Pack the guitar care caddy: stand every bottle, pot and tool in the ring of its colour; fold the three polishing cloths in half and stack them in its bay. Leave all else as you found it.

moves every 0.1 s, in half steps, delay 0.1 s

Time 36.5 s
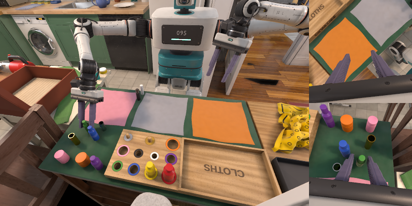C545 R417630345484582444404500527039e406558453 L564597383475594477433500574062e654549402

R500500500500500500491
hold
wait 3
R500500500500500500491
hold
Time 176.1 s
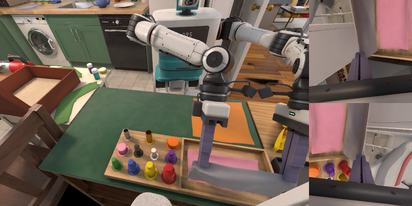C545 R526599289488582444483442420003e486543384 L575599278488582443517558580002e619560381

hold
R500504500 L502504500
R502510500 L502508500
R502520500 L502518500e506502502
R502528500 L502526500
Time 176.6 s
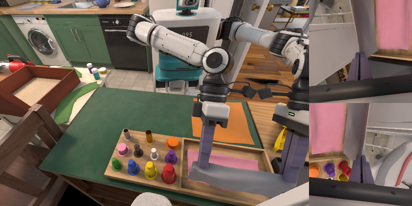C545 R526600289488582444482442420003e486543384 L575600278488582443517558580002e620560381

R502528504 L502528502
R504526508 L504528508
R504524516 L504524516
R504520522 L506518520
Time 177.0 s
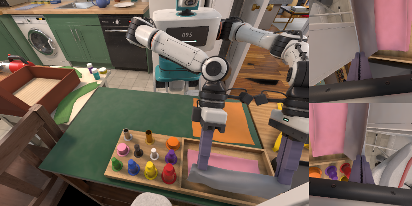C545 R527606290488582443483442420003e485545383 L576606279488582443517558580002e622563381

R504516524 L504518524
R504516524500500500500 L504518524
R504518524 L506518522
R504518522 L506518522
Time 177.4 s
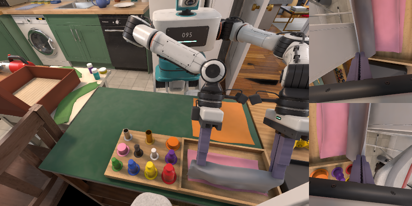C545 R528610295488581443483442420003e482543383 L577610284488581443517558580002e628565383

R504520520 L504522522
R504522520e498494502 L504522522
R504522522e498492502 L504522520
R504520522e498494502 L504520520
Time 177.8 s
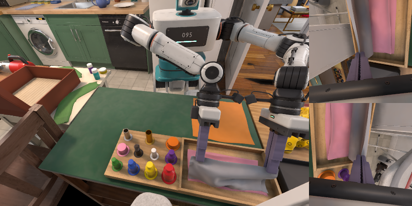C545 R529615299488581443483442421003e481542384 L578615289488581443517558580002e633567385

R502522520 L504522520
R504522520 L504522520
R504520522 L504522520
R504520522 L504520520
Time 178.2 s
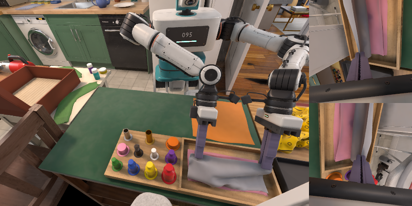C545 R530620304488581443483442420003e480542384 L579619293488581443517558580002e637569388

R504520520 L506520520
R504522520 L506522522
R504522520 L506522522
R504522522 L504522520e516502512
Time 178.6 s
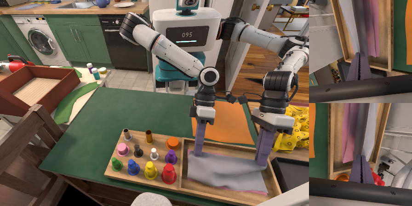C545 R531624308488581443483442420003e480542384 L580624298488581443517558580002e641571390

R504522522 L504522520
R504520520 L504520520
R502518516 L504518518
R502514514 L502514514
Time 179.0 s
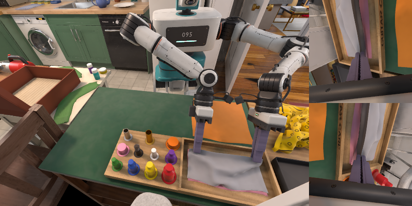C545 R532629313488581443483442420003e481542384 L581629302488581443517558580002e644572392

R502510510 L502508508
R500506506 L502504504
hold
hold
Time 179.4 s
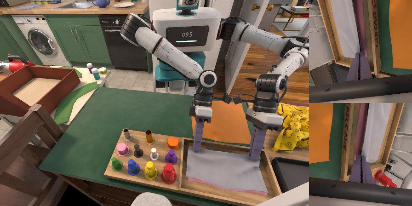C545 R533631315488581443483442420003e481542384 L581631305488582443517558580002e645573393

L500500500
hold
R500500500500500500516 L500500500500500500516
hold
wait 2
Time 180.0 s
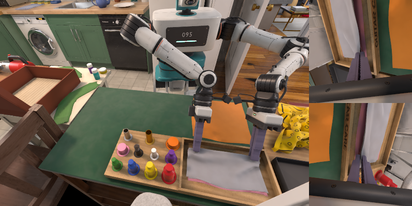C545 R533631315488582443483442420017e481542384 L581631305488582444517558580002e645573393

hold
L500500500
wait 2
R500492504 L502494504
R502484510 L502484512
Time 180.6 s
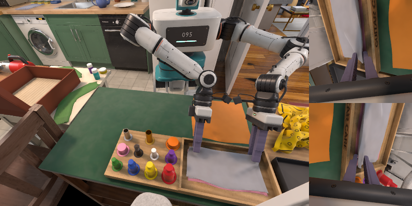C545 R533631315488582443483442420019e481542384 L582631305488582443517558580018e645573393

R504468522 L504468522
R508456534500500500503 L506456532502500500503
R512454548508500498500 L512454548508500500500
R516460562516500498509 L516460562516500498509
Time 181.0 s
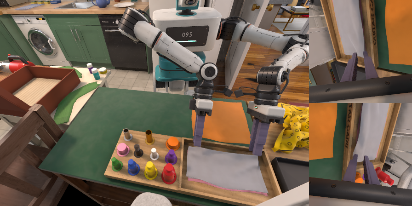C545 R534625320488581443483442420019e480538386 L583625309488582444517558580018e648571396

R518472566524500496500 L518476568524500494500
R520488568530500494509 L520488570530502494509
R520498566532500494500 L522496568532502494500e504476506
R522502568532500494503 L522504568532500494503
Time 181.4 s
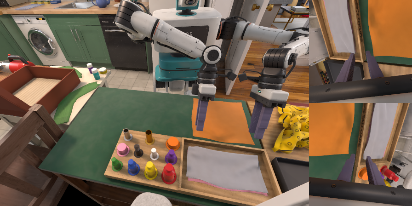C545 R538618334491590457481456412033e477534387 L587618323490590457519544588033e652566399

R522512570532500494500e502508496 L520514570532500494500
R522524570530500494500e504514492 L522526572532500494500
R520538570530500494500 L522540572532500494500
R518546568528500494500 L518546570528500494500
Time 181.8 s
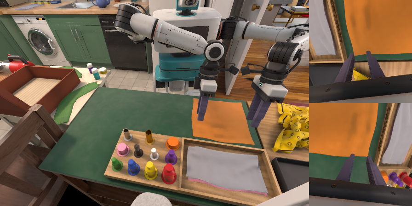C545 R543621349496598479479479404036e477536386 L592621339495598479521522595036e653564400

R516542558522500496500 L514542558522500494500
R514532546518500498500 L514532544518500496500
R508522530512500498500 L510522530514500498500
R504514516506500498500 L506514518508500498500
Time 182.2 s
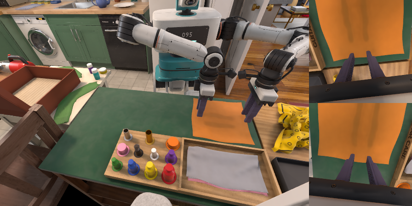C545 R547630362499600497479496402036e477543384 L596630351499600496521504598036e654567402

R502506508
R502502502502500500500 L500502502
hold
hold
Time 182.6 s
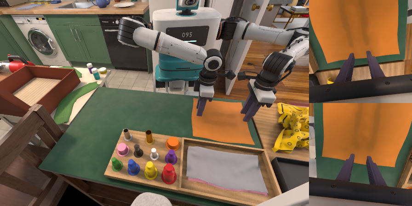C545 R547632364500600500479500402036e477544383 L596632354500600499521501598036e655567402

R498504500 L500502500
R498508500 L500508500
R500514500 L500516500
R500520500 L500520500502500500500
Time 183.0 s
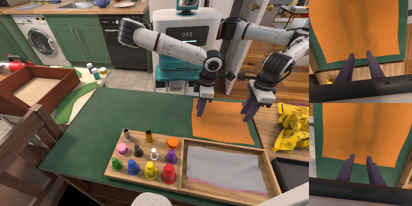C545 R547632364500600500479500402036e477545383 L596632354500600499521501598036e655568402

R500522500 L500520500
R500520500 L500520500
R500514500 L500514502
R500508500 L500508500
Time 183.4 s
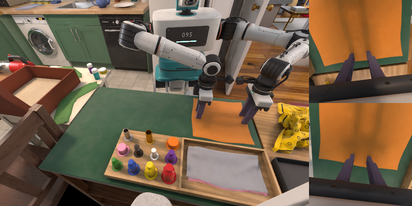C545 R547637364500600500479500402036e478547382 L596637354500600500521500598036e654569401

R500504500
hold
hold
hold
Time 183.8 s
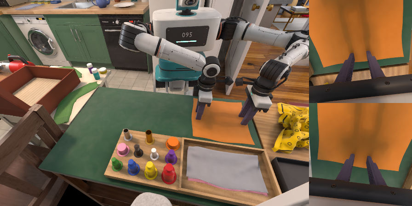C545 R547638364500600500479500402036e478547382 L596638354500600500521500598036e654570402

R500500500 L500502500
R500504500 L500504500
R500506500 L500506500
R500508500 L500506500
R500508500 L500506500
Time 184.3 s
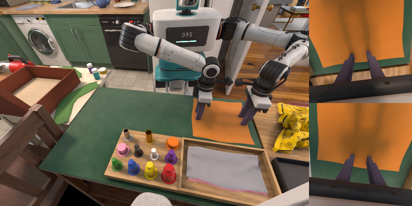C545 R547639364500600500479500402036e478548382 L596639354500600500521500598036e654570401

L500508500
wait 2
R500508500500500500496 L500508502500500500496
R500506500
L500506500
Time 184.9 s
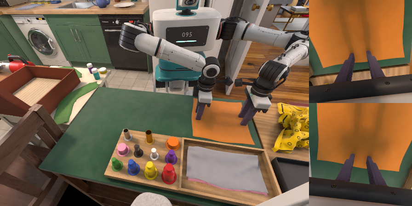C545 R547639364500600500479500402036e478548382 L596639354500600500521500598036e654570401

hold
R500504498500500500495 L500506500502500502495
hold
L500506500500500500500
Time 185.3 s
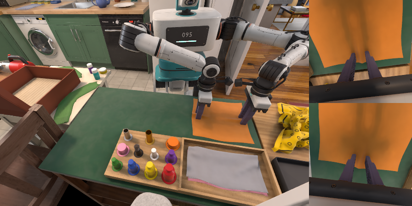C545 R547639364500600500479500402028e478548382 L596639354500600500521500598028e654570401

R500506500
R500506500500500500496 L500506500500500500496
hold
hold
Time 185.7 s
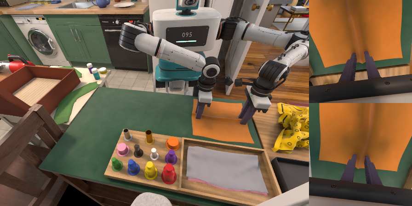C545 R547639364500600500479500402024e478548382 L596639354500600500521500598024e654570401

hold
R500504498500500500495 L500506500500500500495
hold
R500506500
hold
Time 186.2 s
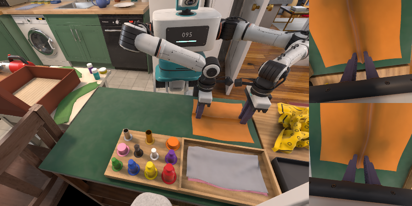C545 R547639364500600500479500402020e478548382 L596639354500600500521500598020e654570401

R500506500500500500496 L500506502502500502496
hold
hold
hold
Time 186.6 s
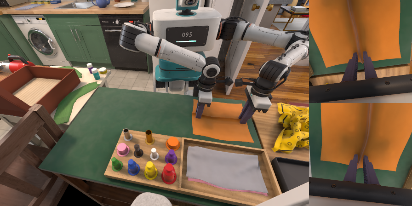C545 R547639364500600500479500402016e478548382 L596639354500600500521500598016e654570402

R498506500500500500496 L500506500500500500496
hold
hold
L502508500
R500506498500500500495 L502508500500500500495
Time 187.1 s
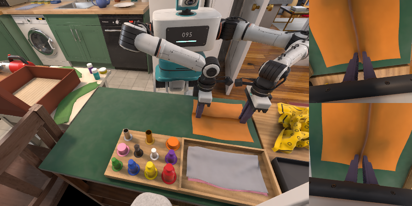C545 R547639364500600500479500402013e478548382 L596639354500600500521500598013e654570402

hold
R498506498500500500497 L500506500502500500497
hold
R498508498
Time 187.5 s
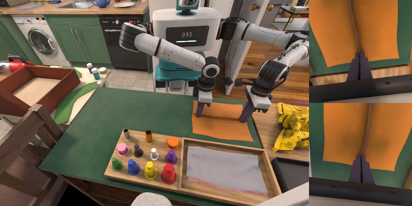C545 R547639365500600500479500402003e478548382 L596639354500600500521500598003e654570401

L500508500
R498506498500500500497 L500508500500500500497
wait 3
R498502498 L500502500
R498496498502500502500 L502496500500500502500
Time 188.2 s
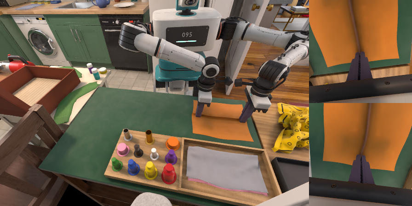C545 R547639365500600500479500402003e478548382 L596639354500600500521500598003e654570401

R498484498 L502484500
R500472500500500500500 L500470500
R500460502 L500458500
R500452502 L500452500
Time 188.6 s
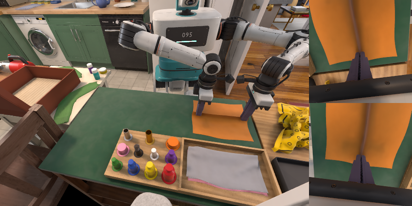C545 R547634364500600500479500402003e477546382 L596634354499600500521500598002e655569402

R500444500 L500446500
R498440498 L500440500
R498438500 L500438500
R500438502 L500436500
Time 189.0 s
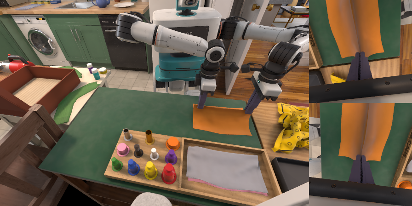C545 R547621364500600500479500402003e476541384 L596622354499600500521500598002e654565402

R500438500 L500438500e492468496
R500440500 L500438500
R500440498 L500438498
R498438494 L500440494
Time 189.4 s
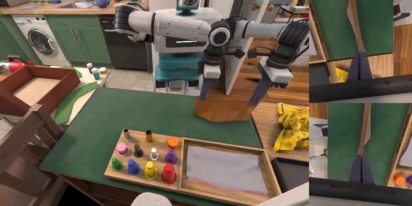C545 R547608364500600500479500402003e475535387 L596608354499600500521500598002e653559401

R496444482496500502500 L496446484498500500500e486472492
R492452470494500502500 L492452472494500500500e484462494
R488466456490500502500 L488464456490500502500e482468492
R486480446486500504500 L486480446486500502500e482484488
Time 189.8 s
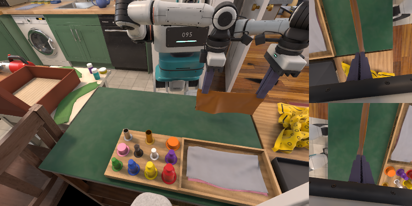C545 R546596360499600497479497402003e476531389 L595596349499600497521503598002e650552399

R486492442486500504500 L486492440484500502500e482494486
R486500440486500504500 L486500438484500502500
R484504438486500502500 L484504438484500504500
R484504438484500502500 L484504440484500504500
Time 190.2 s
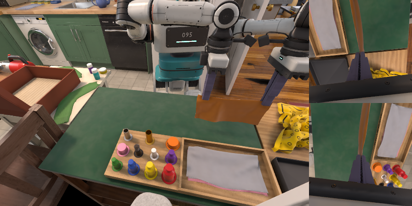C545 R542594347496599487479487403003e478530389 L592595336497599487521514597002e645550396

R484504438484500502500 L484502440484500502500
R484502440484500504500e504498502 L484502440484500502500
R484502440484500504500 L484504440486500504500
R486502440486500502500 L486504440486500504500
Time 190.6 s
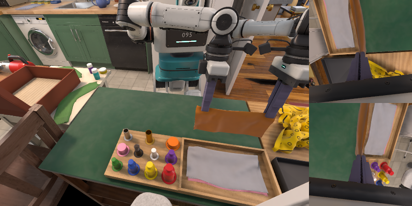C545 R538595333494597476479475405003e478531389 L588595323494597476521525595002e641551393

R486504440486500502500 L484502438484500502500
R484504440484500502500 L484502438484498502500
R484504440484500502500 L486502440484498504500
R484502438486500504500 L484502440484500504500
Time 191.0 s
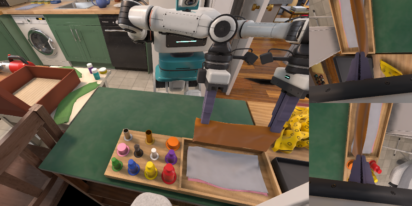C545 R535596320492594466480465408003e479533388 L584596310492594466519535592002e636553389

R484502438486500504500 L486504440484500502500
R484504440484500502500 L484504440484500502500
R486504440484500502500 L484502440484500502500
R486502440484500504500 L486502440484500502500
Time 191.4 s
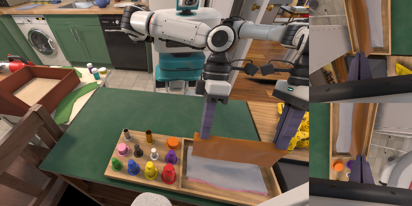C545 R531597307490589456481455413003e481536386 L581597296490589456519545587002e630555386

R486502446486500504500 L486502444486500504500
R488502452488500502500 L488500450488500504500
R490500458490500500500 L490500458488500502500
R490502464490500502500 L492502466490500500500
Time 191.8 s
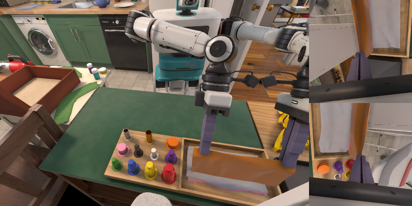C545 R528597295488585449482447417003e484540385 L578597285488585448518553583002e624557383

R492500472492500502500 L494502472492500500500
R494500480494500500500 L494500478494500502500
R498500486496500500500 L496500486
R498500490 L498500492498500500500
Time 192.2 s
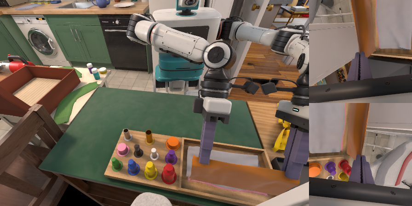C545 R526597290488582444482443420003e486542384 L576597279487582444517557580002e621558381

R500500496498500500500
hold
L500500500
hold
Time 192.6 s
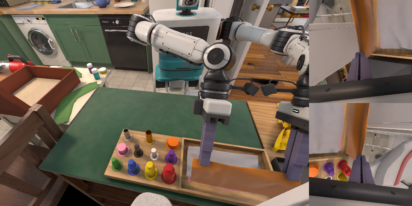C545 R526597289488582443482442420003e486543384 L576597278487582444517558580002e620558381

hold
hold
hold
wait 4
R500506500500498502500 L500504500498498500500
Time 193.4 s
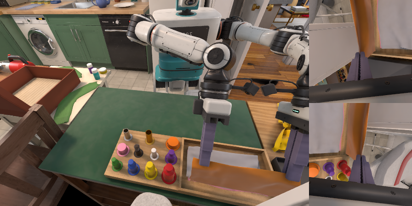C545 R526597289488582444482442420003e486543384 L576597278487582444517558580002e620558381

R500510500 L500510500
R500518500 L500520500e504498500
R498526502 L498526500e504502500
R498530504 L498528502e506514498
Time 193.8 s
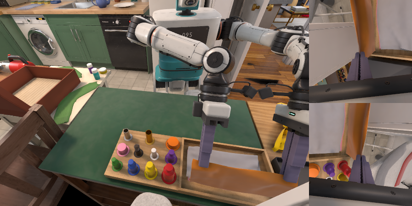C545 R526600289487582444483442420003e486544384 L576601278488581443517558580002e621559381

R500528506 L500528504
R502524512 L502524512
R504522518 L504522518
R504518522 L504518522
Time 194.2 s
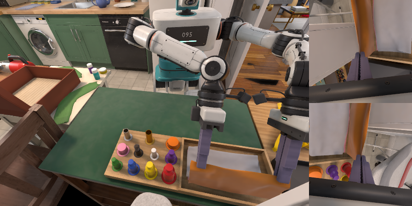C545 R527606291487581443483442420003e483545383 L576606280488581443517559579002e623562382

R504516524 L506516524
R504516524 L506516524
R504518522 L504520522
R504520522 L504522520
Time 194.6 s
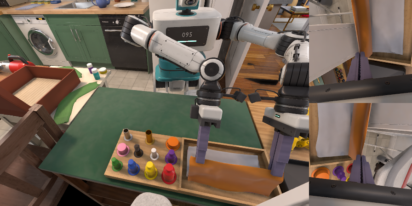C545 R528610296488581443483442420003e481543383 L577610285488581443517559579002e629564384

R504520522e498490504 L504520520
R504520520e498492504 L504520520
R506520520 L504520522
R504522520 L504522520
